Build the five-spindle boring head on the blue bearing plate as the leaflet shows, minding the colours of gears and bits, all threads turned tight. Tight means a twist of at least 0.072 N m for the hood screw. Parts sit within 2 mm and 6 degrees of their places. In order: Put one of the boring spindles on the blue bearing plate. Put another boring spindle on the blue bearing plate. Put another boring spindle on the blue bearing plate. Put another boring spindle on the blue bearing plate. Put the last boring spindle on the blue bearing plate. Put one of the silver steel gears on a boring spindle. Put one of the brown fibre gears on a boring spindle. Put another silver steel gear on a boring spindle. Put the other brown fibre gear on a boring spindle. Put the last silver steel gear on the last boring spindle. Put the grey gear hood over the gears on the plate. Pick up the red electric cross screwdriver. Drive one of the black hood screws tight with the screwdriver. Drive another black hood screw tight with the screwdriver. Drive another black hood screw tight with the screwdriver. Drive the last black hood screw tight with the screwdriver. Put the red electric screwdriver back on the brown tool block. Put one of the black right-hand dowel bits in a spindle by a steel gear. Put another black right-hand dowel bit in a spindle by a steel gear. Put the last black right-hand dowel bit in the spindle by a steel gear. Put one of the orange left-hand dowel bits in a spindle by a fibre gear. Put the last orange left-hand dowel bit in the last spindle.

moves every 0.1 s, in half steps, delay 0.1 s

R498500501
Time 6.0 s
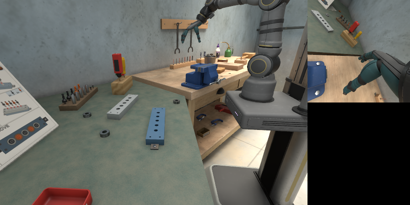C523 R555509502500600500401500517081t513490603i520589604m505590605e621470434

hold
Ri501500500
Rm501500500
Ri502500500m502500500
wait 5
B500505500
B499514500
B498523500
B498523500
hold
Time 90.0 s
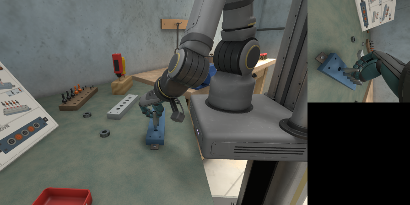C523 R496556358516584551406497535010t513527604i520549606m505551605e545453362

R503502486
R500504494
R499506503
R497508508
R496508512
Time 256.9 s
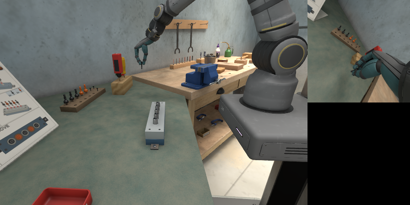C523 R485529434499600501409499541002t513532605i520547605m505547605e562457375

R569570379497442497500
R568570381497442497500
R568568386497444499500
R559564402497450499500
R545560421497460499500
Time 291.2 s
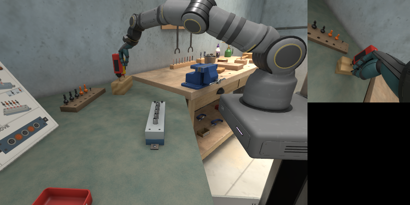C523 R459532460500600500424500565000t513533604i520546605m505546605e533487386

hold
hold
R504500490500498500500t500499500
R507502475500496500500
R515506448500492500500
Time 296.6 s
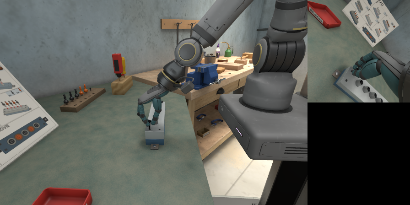C523 R493558350500600500400500510001t513533604i520546606m505547605e575456348

hold
R499506503
R499512503
R499516503
R499514503
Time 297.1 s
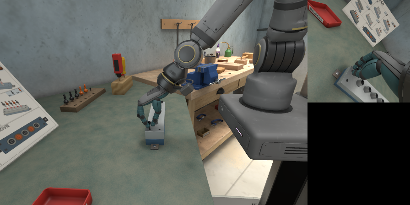C523 R493559350500600500400500510001t513533604i520546606m505547605e574456348

R500510500
hold
hold
R499500503
hold
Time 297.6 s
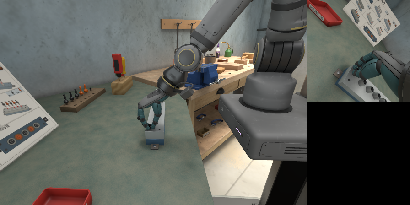C523 R493561350500600500400500510001t513533604i520546606m505547605e572456349

hold
hold
Rt500498500i500502500m500502500
Rt500494500i500505500m500505500
Rt500492500i500508500m500507500
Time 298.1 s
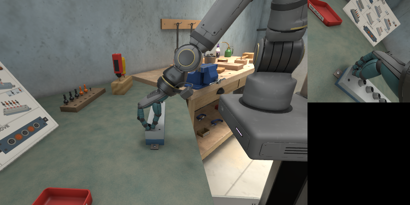C523 R493561350500600500400500510002t513532604i520547605m505547605e572456350

Rm500506500
hold
hold
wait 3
R501492502
R501484502
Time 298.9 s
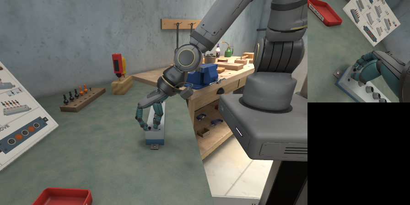C523 R493561350500600500400500510017t513525604i520555605m505554605e572456350

R500472500
R498464501
R498464501
R499472503
R499484503
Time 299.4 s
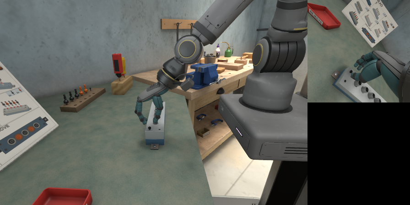C523 R493555350500600500400500510017t513525604i520555605m505554605e577456347

hold
hold
hold
hold
B508500500
B521500500
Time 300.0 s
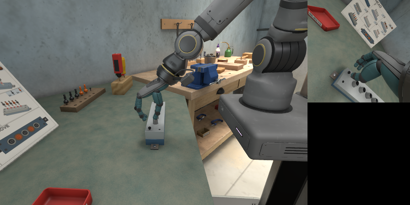C523 R493554350500600500400500510017t513525604i520555605m505554605e579456346

B537500500
B549500500
B558499499
B563499499
B563500499
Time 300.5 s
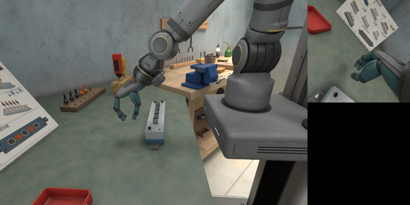C523 R474553352500600500400500510017t513524604i520555605m505554605e560456348

B559500500
B551500500
B539500500
B524500499
hold
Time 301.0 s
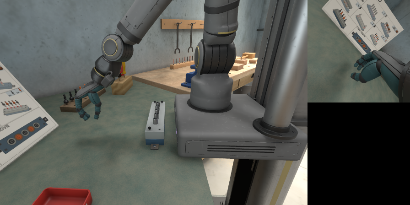C523 R446554355500600500400500510017t513524604i520555605m505554605e533456350

R506496500501500502500
R504498500
hold
hold
hold
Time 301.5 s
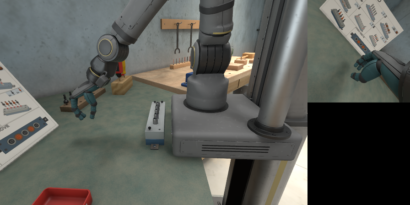C523 R445553355500600500401500510017t513524604i520555605m505554605e531456350

hold
R499492507
R493484516
R485478538500502500500
R475480566500506500500
R465486599500510500500
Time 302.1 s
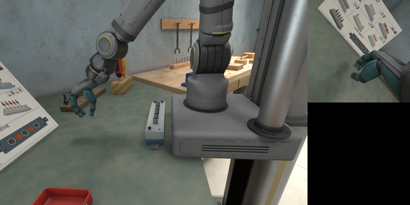C523 R444551357500600500401500510017t513524604i520555605m505554605e531456351

R454492620500512500500
R449494633500512500500
R447496640500512500500
R447496645500514500500e432516541
R447498645500514500500e429524531
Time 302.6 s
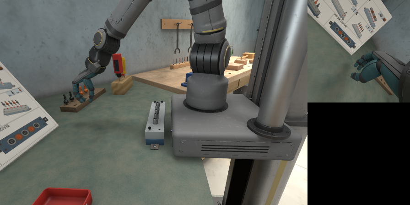C523 R434549382500600500402500518017t513524604i520555605m505554605e520455363

R448498642501514502500e425532529
R448498642501512502500
R449498644501514502500
R449498644500514500500
R449498644500514500500
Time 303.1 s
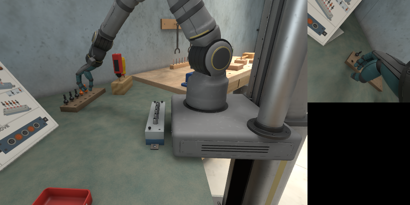C523 R424549410500600500404500527017t513524604i520555605m505554605e504462370

R448498642501512502500
R448498642501512502500
R448496642501514502500e441588576
R449498640501514502500e450600588
R451502633501514502500
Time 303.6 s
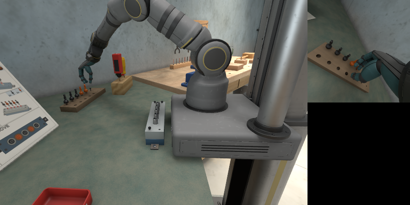C523 R411549445501600499407501537018t513524604i520555605m505554605e488478384

R459518612501512502500
R468532586
R480540551
R489534526
R495520509503502501500
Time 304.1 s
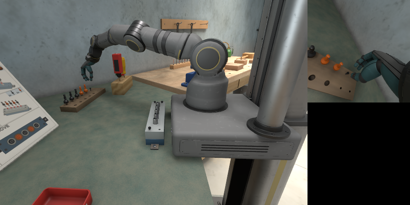C523 R403553468501600499410501543018t513524604i520555605m505554605e484502406

hold
hold
hold
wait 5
R501498497
hold
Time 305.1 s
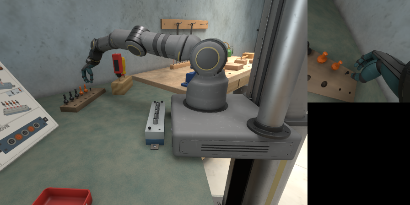C523 R403556469500600500410500544018t513524604i520555605m505554605e484504407

hold
hold
hold
R499510498
R501522497
R500542496
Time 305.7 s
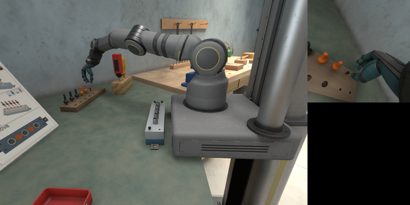C523 R403556469500600500410500544018t513524604i520555605m505554605e484504406

R500550496
R500550496
R500538500
R500522500
hold
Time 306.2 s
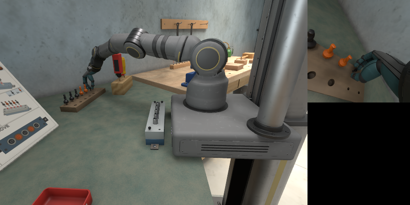C523 R403566468500600500410500544018t513524604i520555605m505554605e483506405

hold
hold
Rt500502500i500497500m500498500
Rt500505500i500494500m500495500
hold
Rt500504500i500494500m500495500
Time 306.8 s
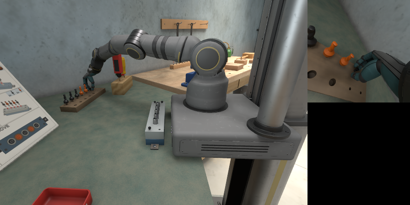C523 R403567468500600500410500544014t513526604i520552606m505553605e483507406

Rt500504500m500496500
Rt500503499i499497499m500499499
Rt500501500i500499499m500498500
Rt500501500i500499500m500499500
Rt500501500i500499500
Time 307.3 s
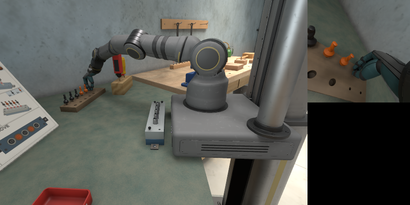C523 R403567468500600500410500544003t513532604i520546605m505548605e483507406

Rt500501500i500501500
Ri500501500
hold
hold
hold
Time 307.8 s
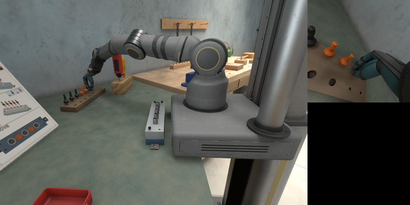C523 R403567468500600500410500544002t513532604i520547605m505547605e483507406

R500496500
R500492500
R500486500
R500482500
R500476500
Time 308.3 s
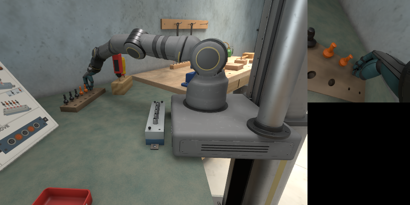C523 R403566468500600500410500544002t513532604i520547605m505547605e483507405

R500472500
R500470500
R502468499
R504458498
R507446497
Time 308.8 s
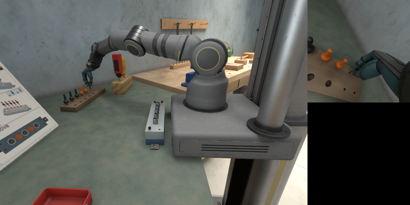C523 R403560468500600500410500544002t513532604i520547605m505547605e484504405

R510424494
R513402490
R516382487e511444478
R518376486e515448483
R518384486e514458488
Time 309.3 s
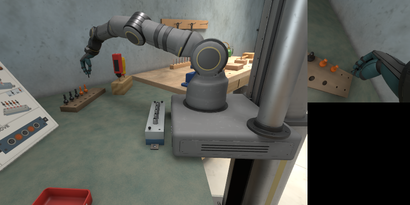C523 R405540466500600500410500544002t513532604i520547605m505547605e485494402

R515400489
R512428493
R507452495
R503476497
hold
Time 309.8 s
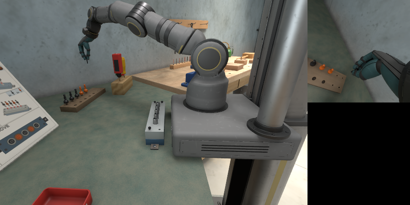C523 R408522464500600500410500544002t513532604i520547605m505547605e488487401

hold
hold
hold
B492500500
B479500500
B463500499
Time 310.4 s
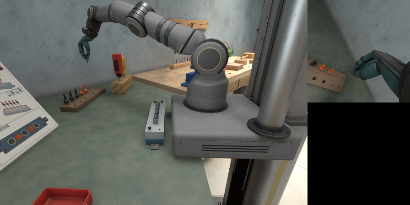C523 R409522464501600500410501544002t513532604i520547605m505547605e489487401

R511494500 B451500499
B441501499
B437501499
B437500499
B442500499
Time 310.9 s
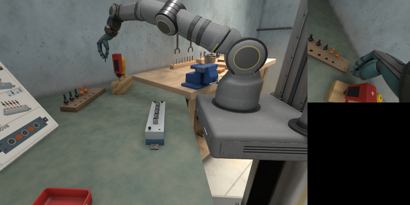C523 R437521461500600500410500544002t513532604i520547605m505547605e513487398

B450500499
B462501499
B477500500
hold
hold
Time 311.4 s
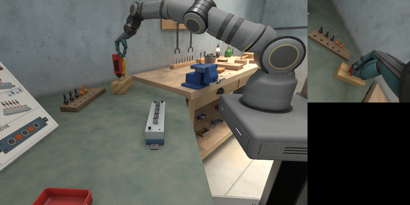C523 R457521459500600500410500544002t513532604i520547605m505547605e536487396

hold
hold
hold
hold
hold
R503502490500498500500
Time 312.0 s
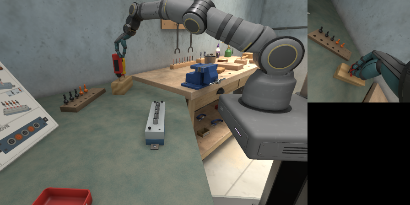C523 R456522459500600500410500544002t513532604i520547605m505547605e536487396

R508504477500494500500
R519510456500486500500
R527514435500480500500
R538522409500472500500
R545526389500468500500
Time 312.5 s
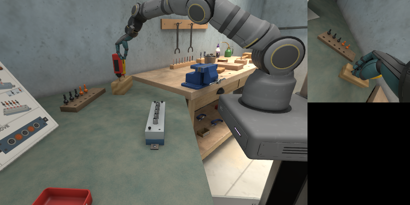C523 R459524451500600500407500537002t513532604i520547605m505547605e537479388

R552532373499462498500
R554534368499460498500
R553534366499460498500e570442454
R554534368499460498500e571450462
R553534366499460498500
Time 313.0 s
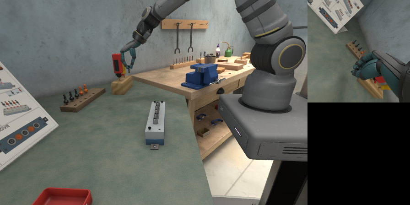C523 R471531423499600501400499509002t513532604i520547605m505547605e551463374

R554534368499460498500
R554534368499460498500
R552532368499460498500
R552532368497460499500
R551532367497460499500
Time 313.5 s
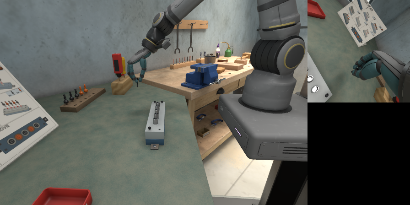C523 R481538396499600501402500481002t513532604i520547605m505547605e567454370

R552534368497460499500
R552534368499460498500
R553534370499460498500
R550532375499462498500
R543534394499466498500
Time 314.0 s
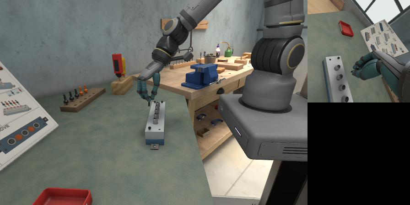C523 R494546364500600501414500450002t513532604i520547605m505547605e577452370

R534534415499472498500
R520532444497482499500
R511528469
R504518490
R502508499500500500500
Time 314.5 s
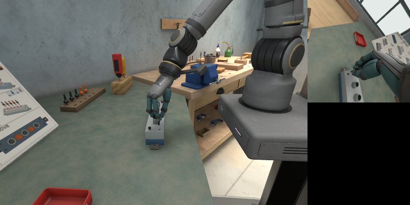C523 R500552349500600500423500437002t513532604i520547605m505547605e575452368

hold
hold
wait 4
R504506505
R508512510
R506514508
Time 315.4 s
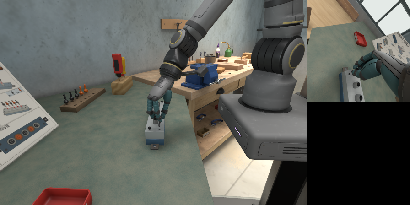C523 R500554348500600500423500437002t513532604i520547605m505547605e575452367

R498512505
R494508502
R494506500
R494506500
R494506500
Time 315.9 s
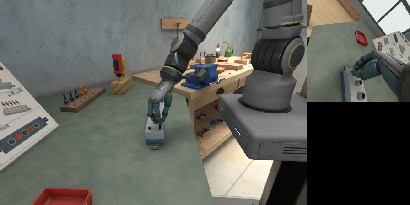C523 R501556349500600500423500437002t513532604i520547605m505547605e573453367

R496506502
R498504501
R498504501
R498504501
hold
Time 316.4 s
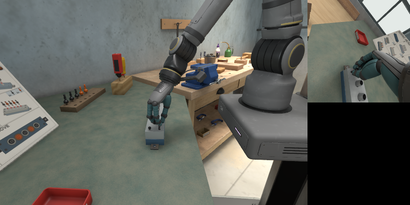C523 R500557349500600500423500437002t513532604i520547605m505547605e571453366

hold
hold
R498506501
R498512501
R498518501
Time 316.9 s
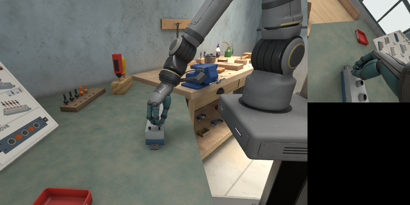C523 R500558349500600500423500437002t513532604i520547605m505547605e571453366

R501516502
R501512502
hold
hold
hold
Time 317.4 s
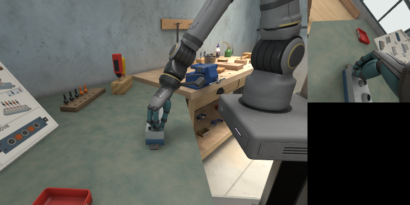C523 R500561349500600500423500436002t513532604i520547605m505547605e568454365

Rt500496500i500503500m500504500
Rt500492500i500508500m500508500
hold
hold
hold
hold
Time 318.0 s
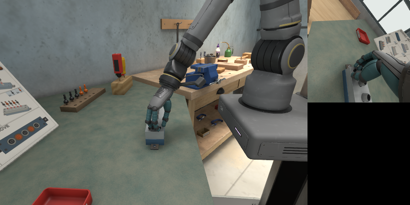C523 R500561349500600500423500437016t513525604i520554605m505554605e568454365

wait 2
R498492501
R498484501
R499472503
R501464502
R501464502
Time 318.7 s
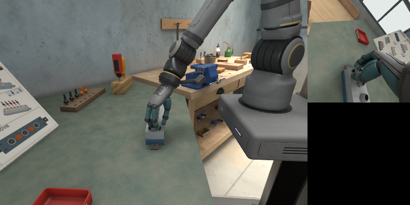C523 R500560349500600500423500437018t513524604i520555605m505555605e570454366

R500472500
R498484501
hold
hold
hold
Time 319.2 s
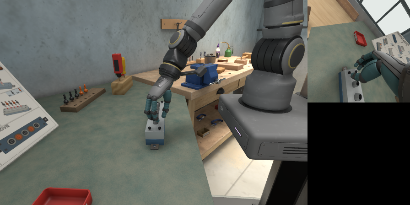C523 R500554349500600500423500437018t513524604i520555605m505555605e574452367

hold
B508500500
B522499501
B539499501
B552498502
B559498502
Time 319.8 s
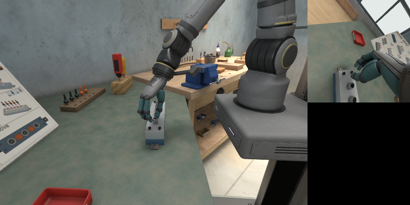C523 R493553350500600500423500436018t513524604i520555605m505555605e566452368

B561498502
B557498501
B549498501
B535499501
B519500501
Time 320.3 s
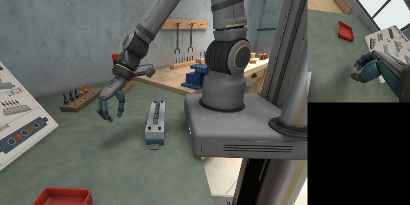C523 R464554353500600500423500436018t513524604i520555605m505555605e539452372

hold
hold
hold
hold
R498490505t500498500i500502500m500502500
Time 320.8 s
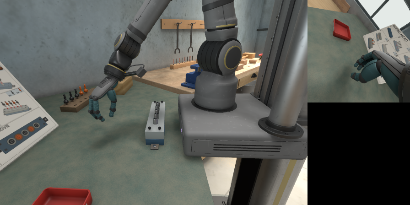C523 R460554354500600500423500436018t513524604i520555605m505555605e534452372

R498478516t500492500i500507500m500507500
R495464541500506500500t500487500i500512500m500513500
R491456568500514500500t500483500i500516500m500516500
R487450600500522500500t500484500i500516500m500516500
R484446623500526500500m500510500
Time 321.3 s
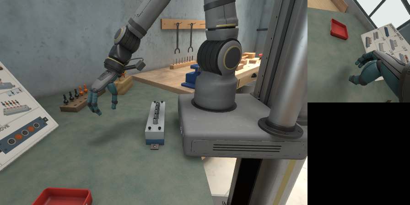C523 R459549359500600500421500438041t513513604i520566605m505567605e538452375

R482446639500528500500i500505500
R482446646499530498500
R481446648500530500500
R481444648502530499500
R480446647502530499500
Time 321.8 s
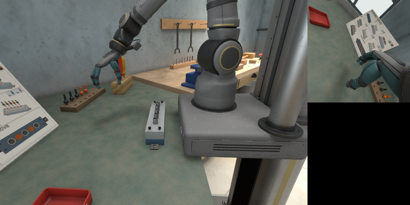C523 R455536389500600499410500456062t513502604i520577605m506576605e541451378

R480446647502530499500
R480446647500530500500
R482444646500530500500
R482444646500530500500
R482446646502530499500
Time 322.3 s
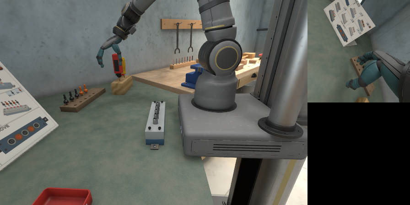C523 R451524421500600499402500478062t513502604i520577606m505576605e531453380

R480446647503528501500e421540539
R480446647503528501500e422548552
R481446644501530502500
R482448641501530502500
R483458628501528502500
